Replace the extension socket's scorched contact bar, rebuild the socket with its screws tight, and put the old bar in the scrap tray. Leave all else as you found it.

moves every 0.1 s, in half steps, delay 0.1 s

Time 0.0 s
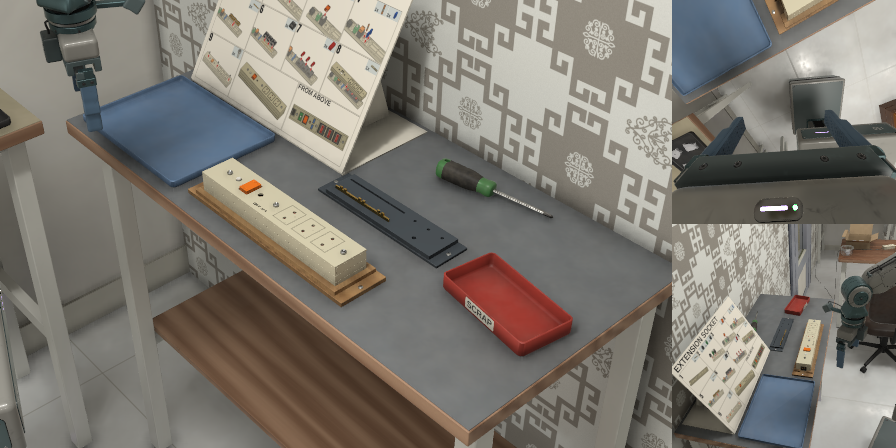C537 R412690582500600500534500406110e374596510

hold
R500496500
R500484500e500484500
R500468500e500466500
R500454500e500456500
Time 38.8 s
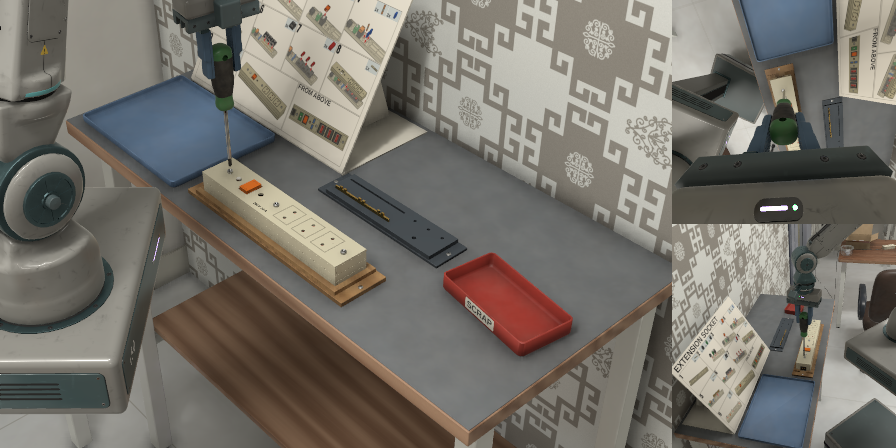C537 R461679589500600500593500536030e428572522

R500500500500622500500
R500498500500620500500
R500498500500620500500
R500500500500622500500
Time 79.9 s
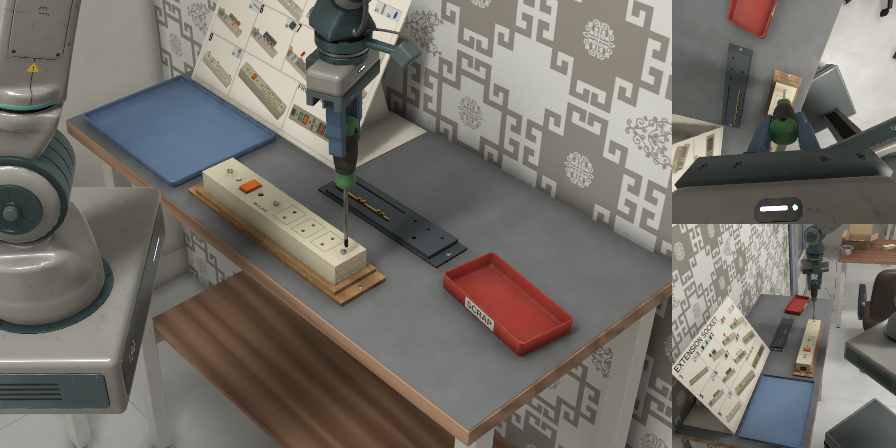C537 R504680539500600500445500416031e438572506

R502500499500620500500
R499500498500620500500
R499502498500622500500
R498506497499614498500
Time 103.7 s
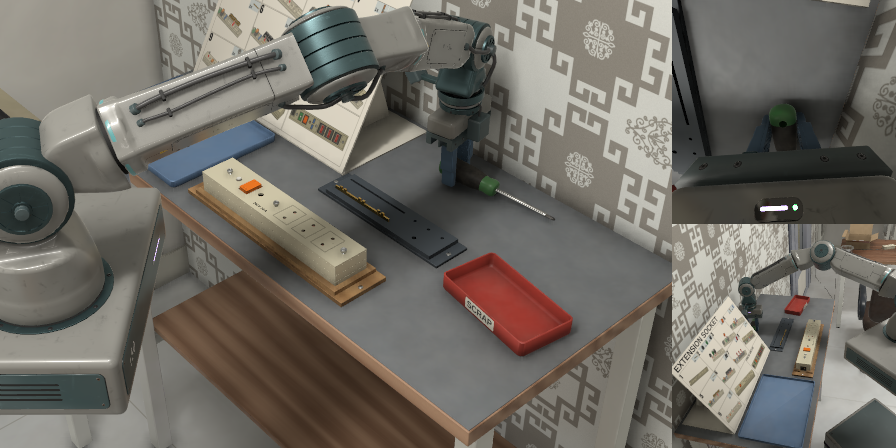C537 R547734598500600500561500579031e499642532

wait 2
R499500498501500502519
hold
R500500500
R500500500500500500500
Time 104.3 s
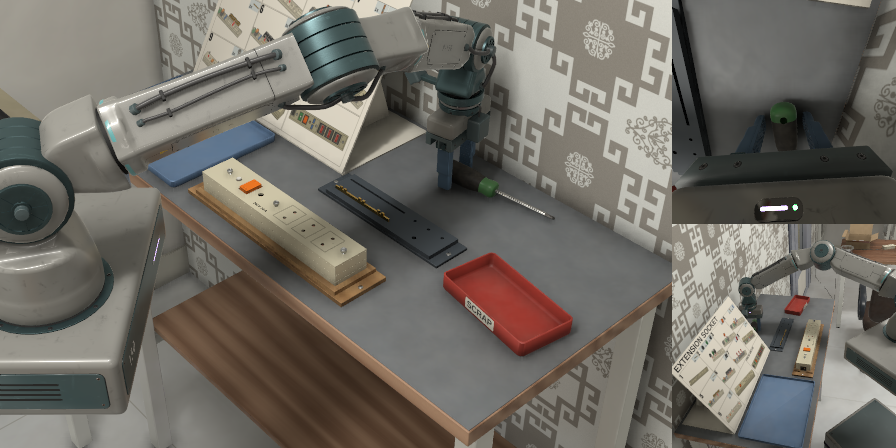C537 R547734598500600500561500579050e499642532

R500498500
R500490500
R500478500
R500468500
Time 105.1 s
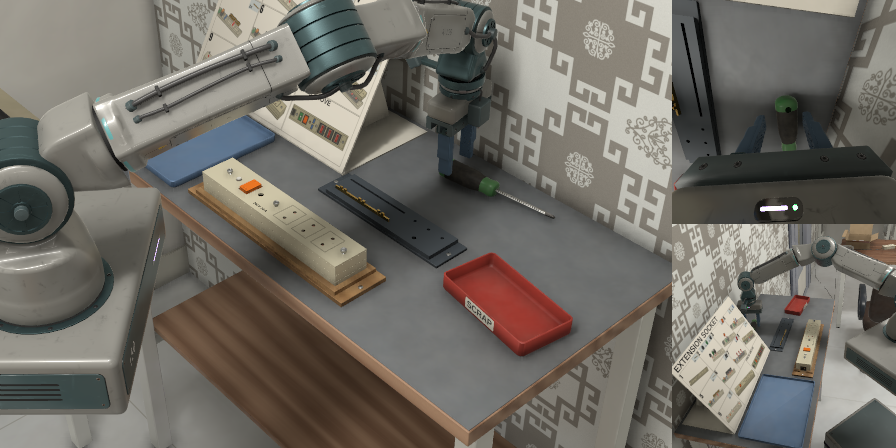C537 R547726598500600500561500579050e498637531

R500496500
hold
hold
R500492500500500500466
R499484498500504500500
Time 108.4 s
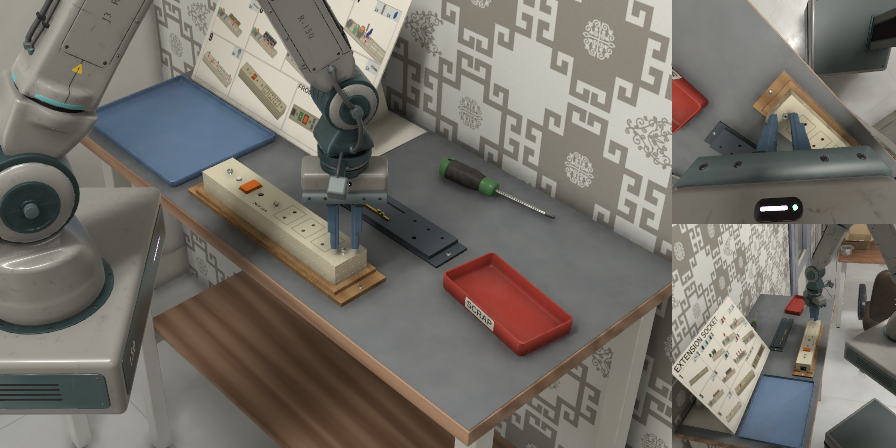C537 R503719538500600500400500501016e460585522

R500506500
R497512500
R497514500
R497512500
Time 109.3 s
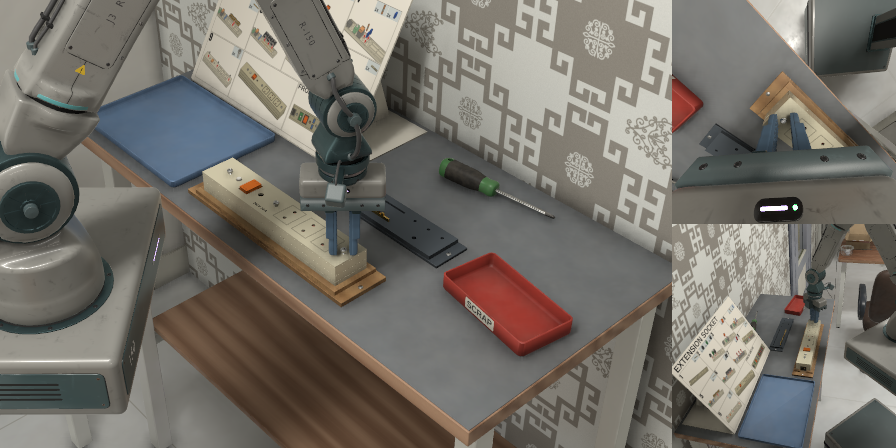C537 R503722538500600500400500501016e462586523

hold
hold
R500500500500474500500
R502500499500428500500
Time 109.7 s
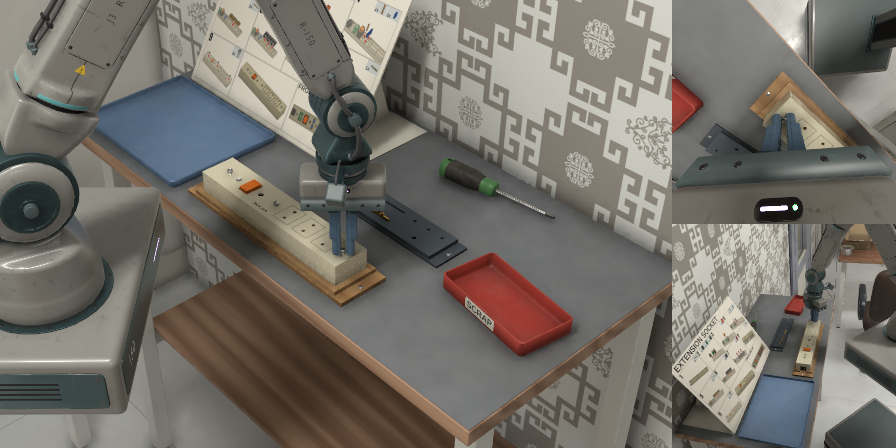C537 R503722538500600500400500501007e462586523

R502500499500396500500
R502500499500384500500e518502460
R502500499500382500500
R502500499500382500500
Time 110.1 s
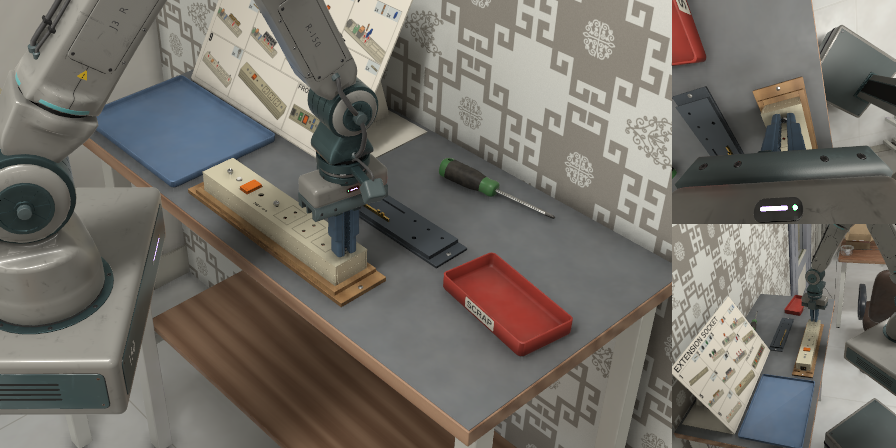C537 R503722538500600500420500440007e465586517

R502500499500382500500
R502500499500382500500
R502500499500382500500e519508457
R502500499500382500500
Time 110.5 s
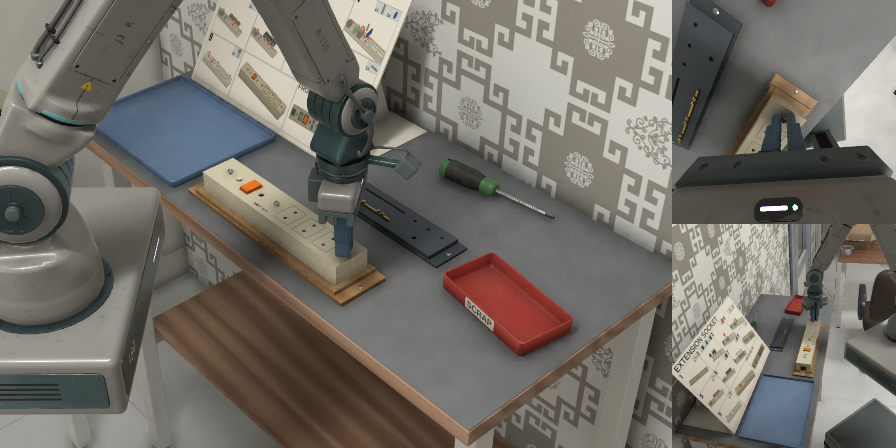C537 R503722538500600500493500400007e468587509

R502500499500382500500
R502500499500382500500
R502500499500382500500
R502500499500382500500
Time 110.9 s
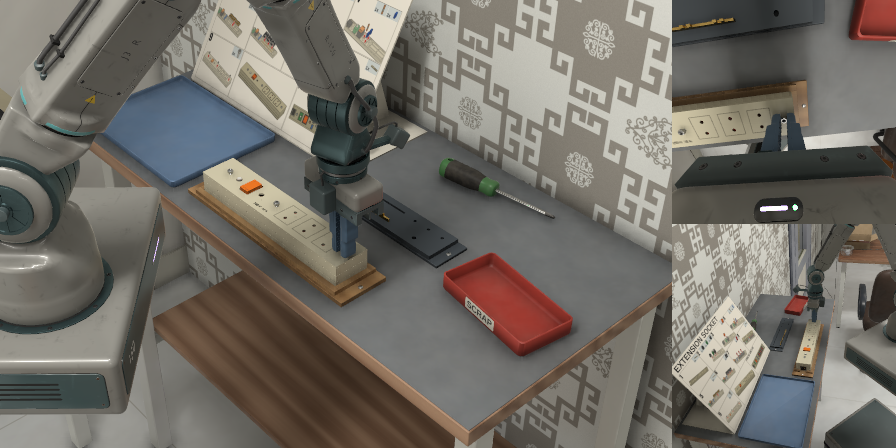C537 R503722538500600500571500429007e471589501

R502500499498382501500e522520455
R500500500498382501500
R499500498500382500500
R499500498500382500500
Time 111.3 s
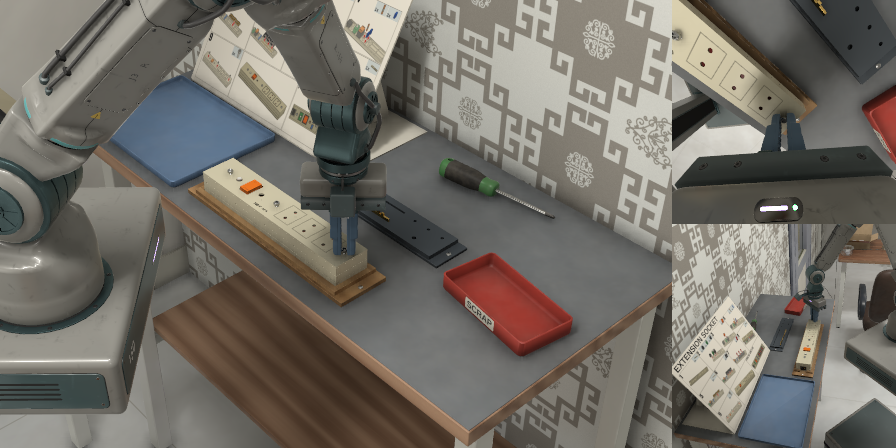C537 R503722539500600500600500507007e476593492

R499500498500382500500e521530453
R500502497498382501500
R500500497498382501500
R500500497498382501500
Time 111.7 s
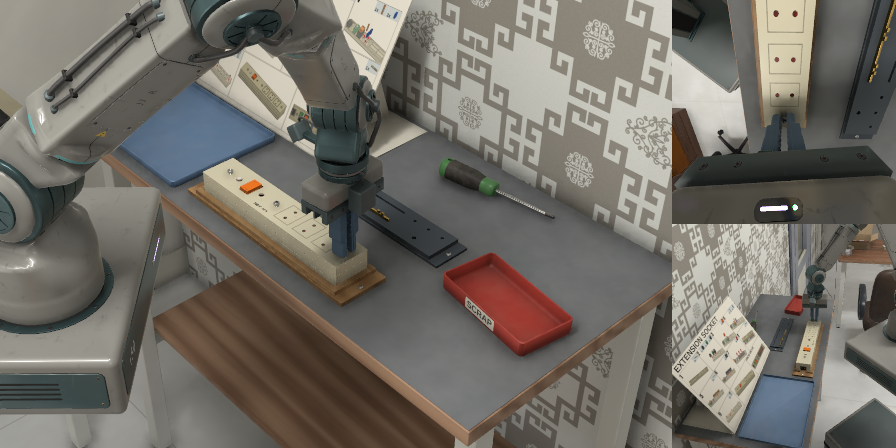C537 R503722539500600500551500586007e480600480

R500498497498408501500
R500496497500452500500
hold
hold
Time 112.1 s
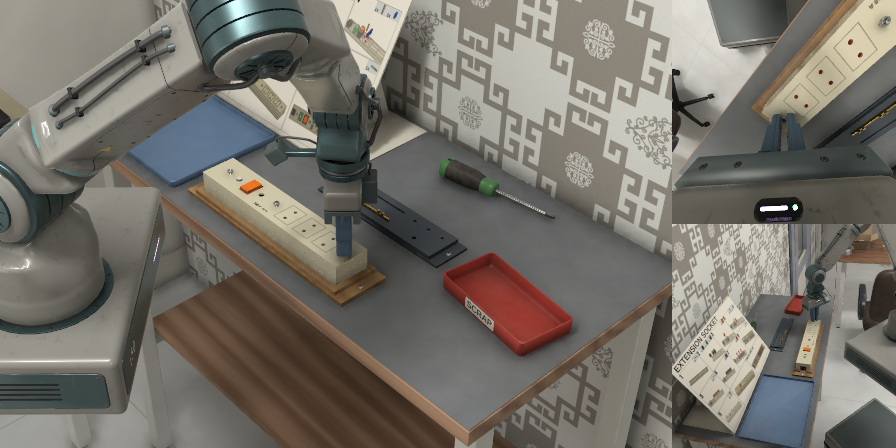C537 R503721539500600500501500600007e482603476

hold
R499488496498502501500
R502476499498506501500
R516474506500532500500e492488506
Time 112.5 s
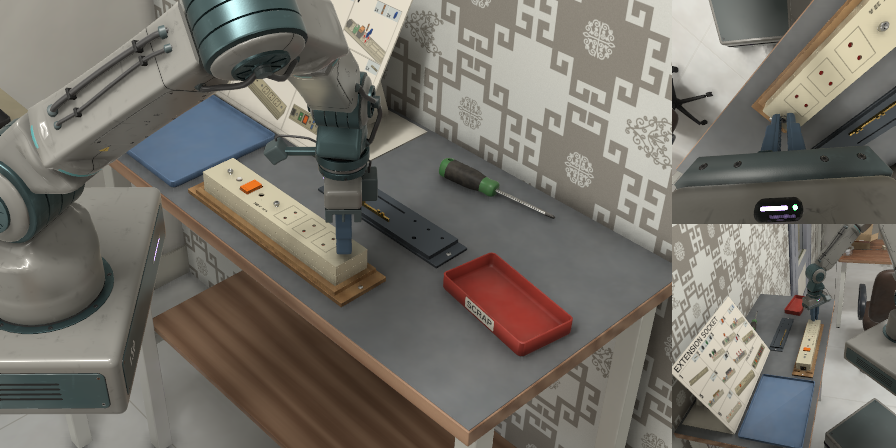C537 R503720538500600501500499600007e481603476

R532478517500564500500e498490521
R546486526500590500500e505492538
R552492532500604500500e509496550
R556498534500610497500e511500554
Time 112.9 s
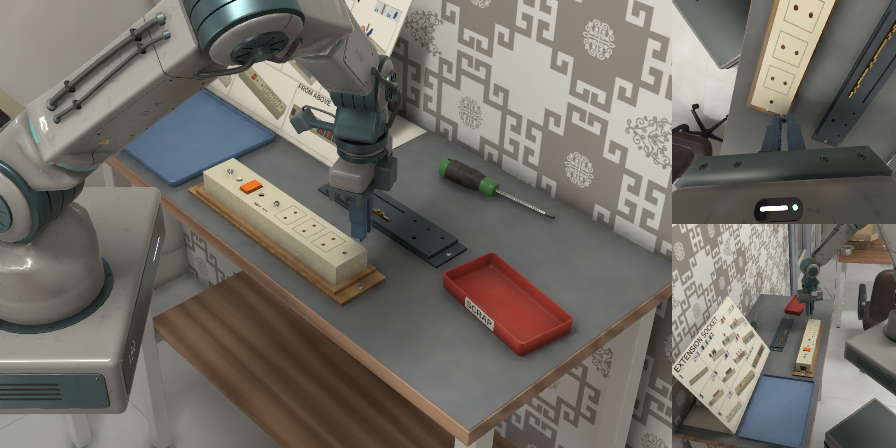C537 R510716542500600500548500588007e480601479

R558500533500612497500e509502555
R559498532502612499500
R558498533502612499500
R558500533500612500500
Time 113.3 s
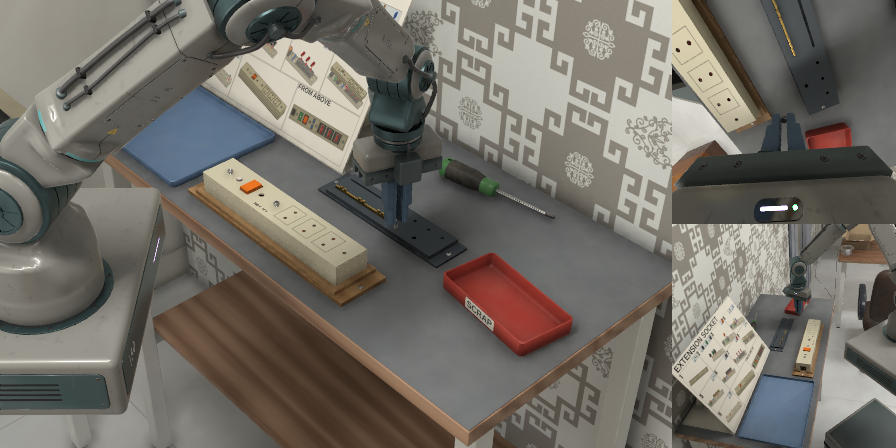C537 R523716548500600500596500526007e483601491

R558502533500612500500
R558512533500612500500
R554526531502606499500
R539542521500578497500
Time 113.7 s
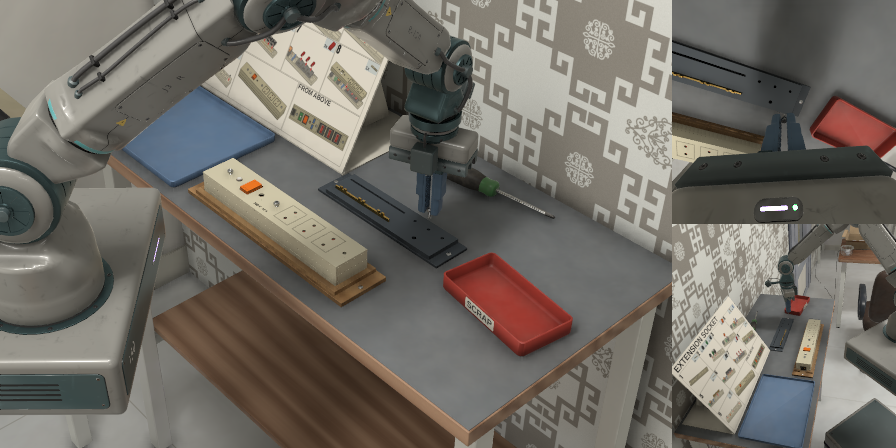C537 R535717555499600500586501448007e486604503

R525548511499546498500e523534525
R511536505500520500500
R503520500
R498508501
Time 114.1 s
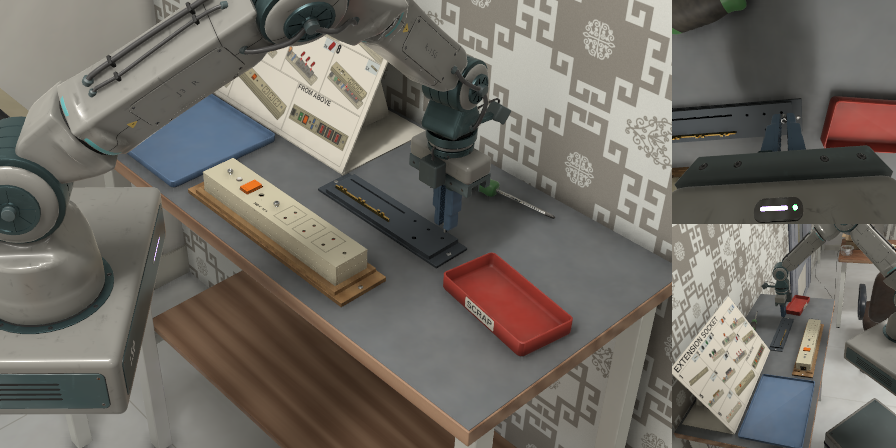C537 R540726557500600500566500425007e490611509

R498502501500500500500
R500500500
hold
hold
hold
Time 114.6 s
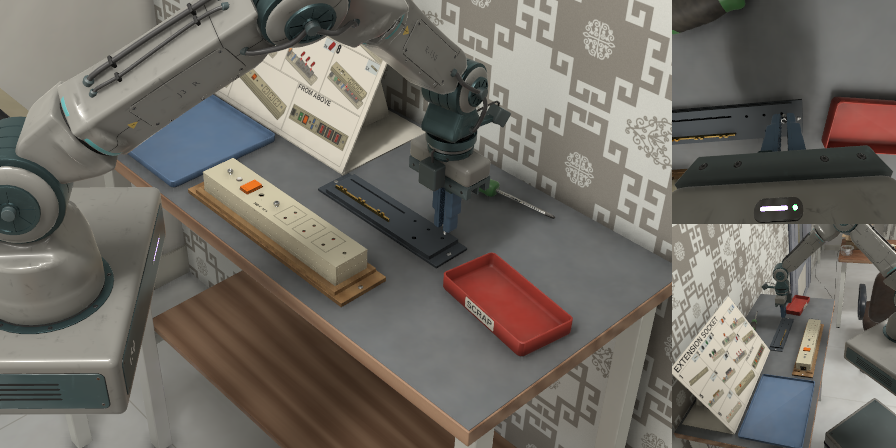C537 R539726557500600500566500425007e491611509

R495508503485500486500
R492514506473500475500
R491510509479500481500
R497506502491500491500
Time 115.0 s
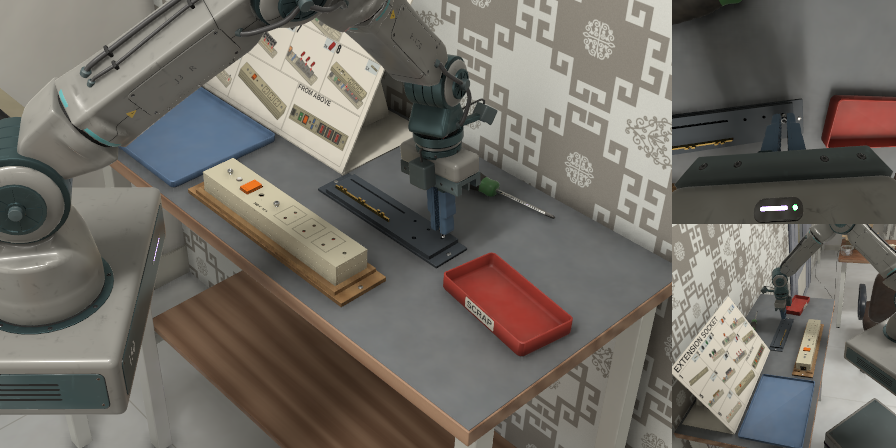C537 R538728559511599487565483426007e487609520

hold
R499502498501500502500
R500502500510500510500
R502504496519500516500
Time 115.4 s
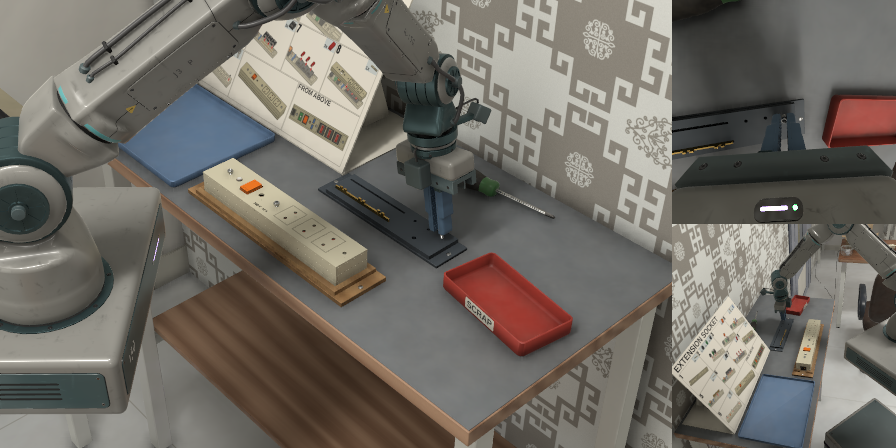C537 R538729558511599487565484426007e487609521

R502504496516500513500
R500500500
hold
hold
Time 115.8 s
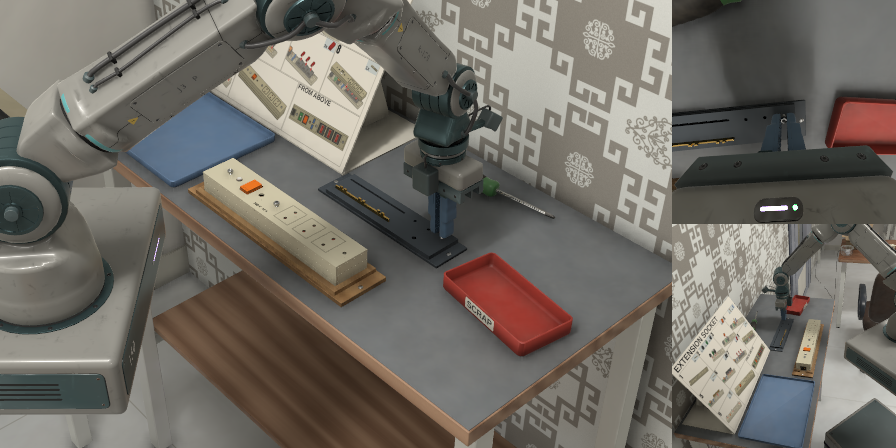C537 R538729558503600496566495425007e490611513

R502504499502500503500
R502506499507500507500
R502506499
hold
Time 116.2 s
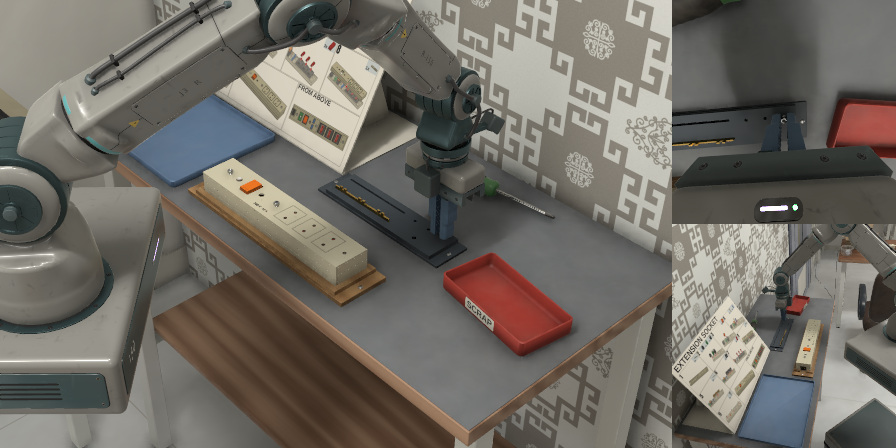C537 R539730557500600500566500425007e491612511

hold
R500500500500500500510
R502500499501500502508
hold
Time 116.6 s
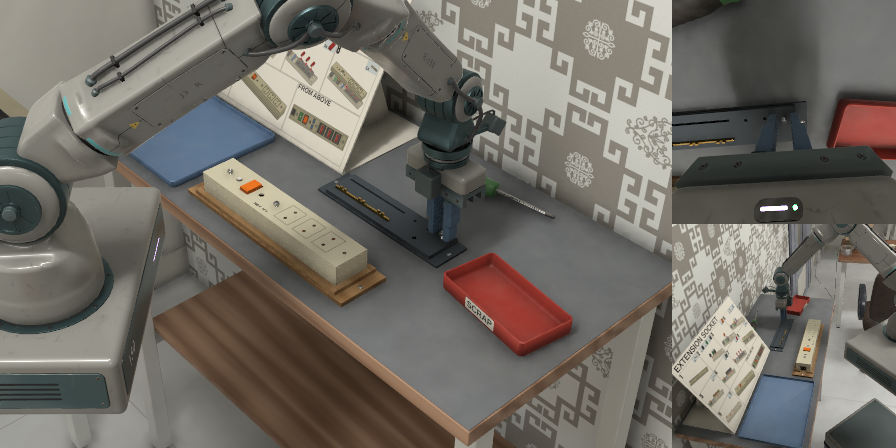C537 R539730558500600500566500425015e492613511

R500500500500500500500
R499494498
R499482498
R494466499500504500500
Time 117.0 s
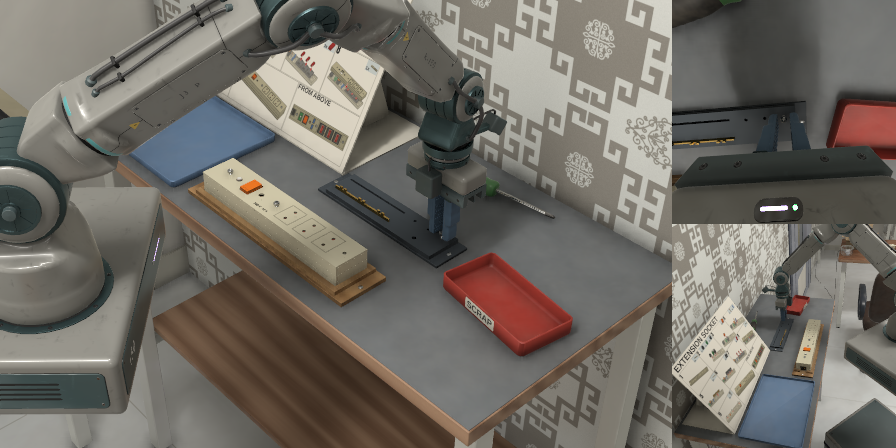C537 R539729558500600500566500425015e492613511

R484448502500514500500
R462446505500534500500
R431458510500560500500
R409476510500580500500
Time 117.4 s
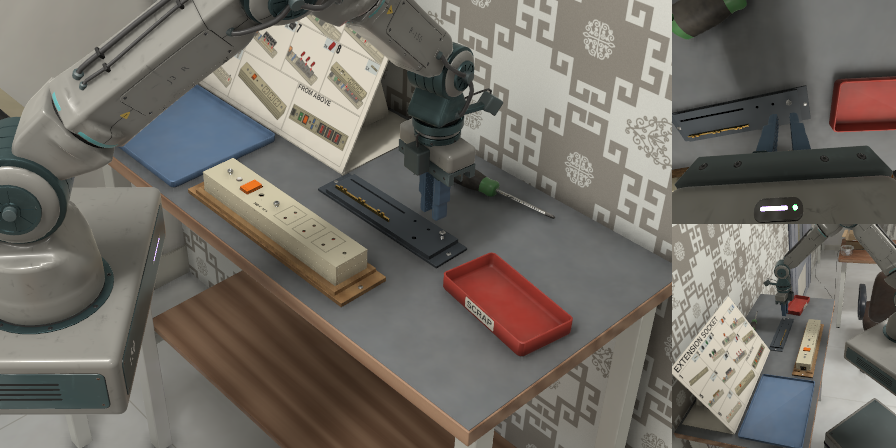C537 R533720558500600500552500415015e486605511

R399490513500590500500
R398498511500594500500
R398500511500594500500
R399500513500592500500
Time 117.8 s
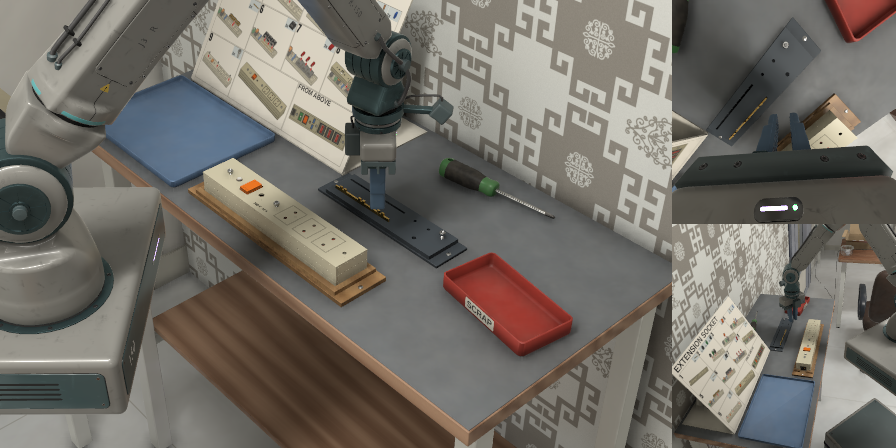C537 R510718562501600500482500402015e469591521

R399500513501592502500
R399500513501592502500
R399500510501592502500e439474531
R411500509500582500500e444480525
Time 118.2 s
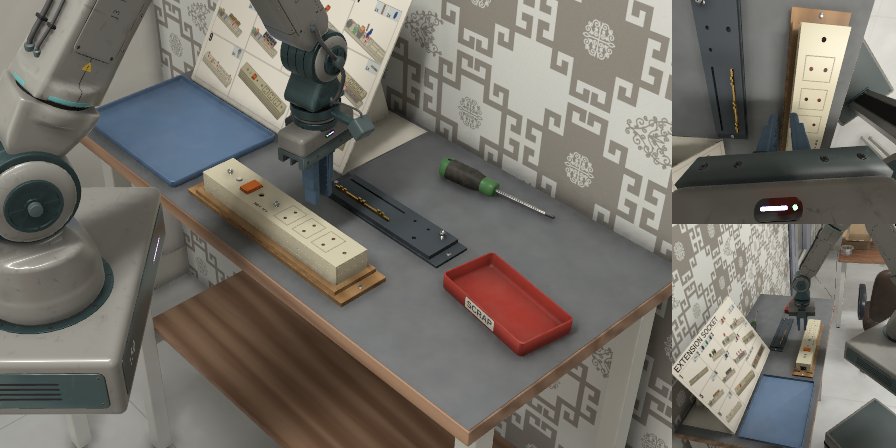C537 R492718564500600500431500428015e459586528

R429500506498566501500e453486521
R455504505498544501500
R480508502
R496508501501504502500
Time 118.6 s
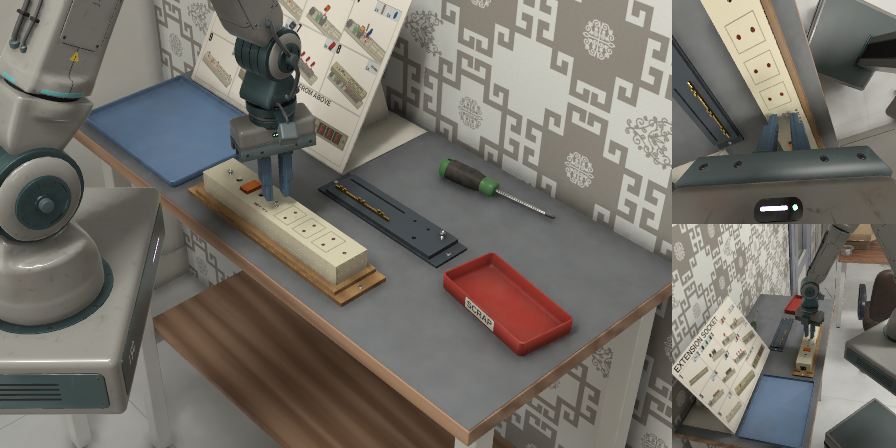C537 R478718566500600500407500463015e449583533

hold
R500502500500500500500
hold
hold
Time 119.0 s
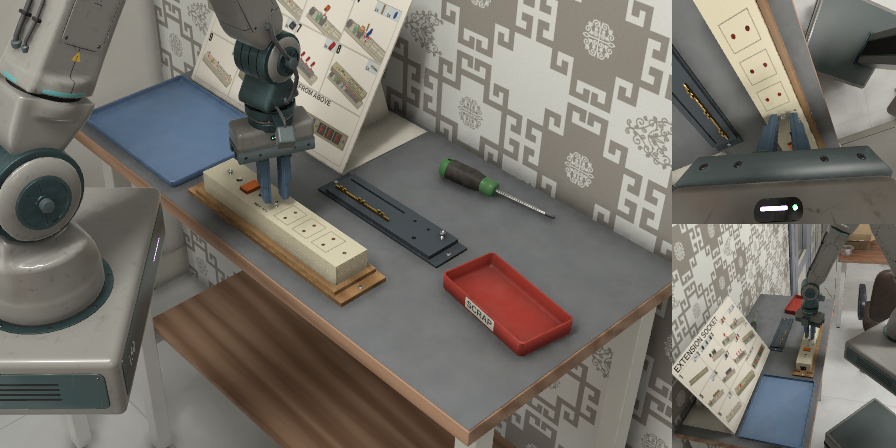C537 R478719566500600500407500463015e450583533

R502506499
R503512500
R501514502
R501512502
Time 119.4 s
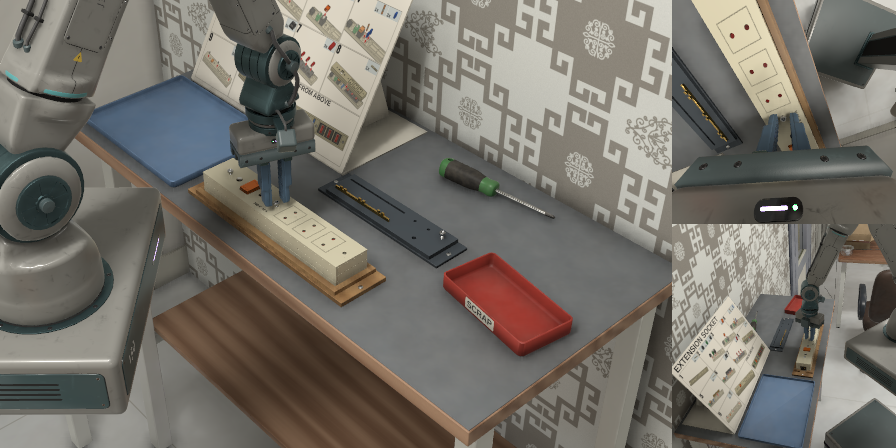C537 R479721566500600500407500463015e451584535

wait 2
R500500500
hold
R500500500500500500484
hold
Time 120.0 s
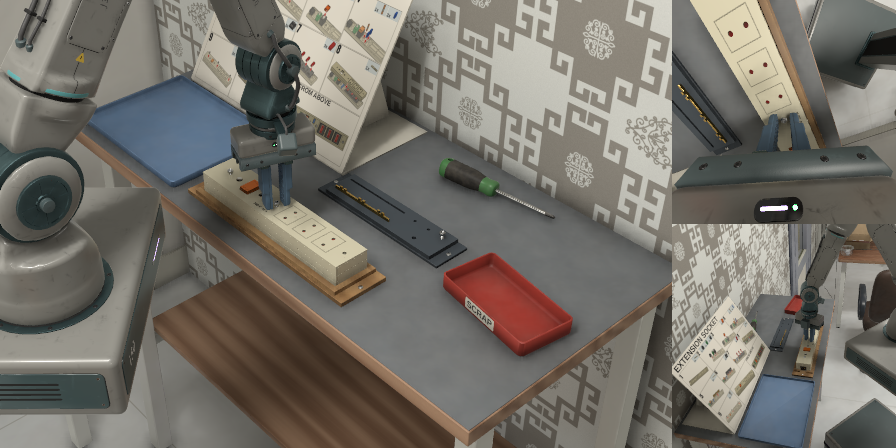C537 R479722566500600500407500463015e451585536

hold
hold
R500500500500492500500
R500500500500452500500
